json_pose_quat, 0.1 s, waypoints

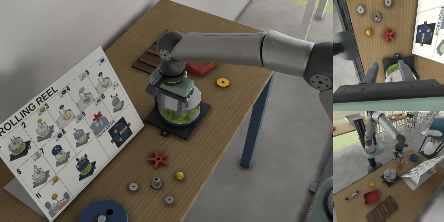R 589 66 174, 0 0 -100, 100 0 0, 50. Camera 195 784 1056, 34 -59 -74, -87 -50 1
{"arm": {"position": [0.589, 0.066, 0.174], "rotation": [0.001, -0.708, -0.706, -0.002], "gripper": 0.050}}

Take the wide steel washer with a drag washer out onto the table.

{"arm": {"position": [0.613, -0.035, 0.194], "rotation": [0.000, -0.703, -0.711, -0.001]}}
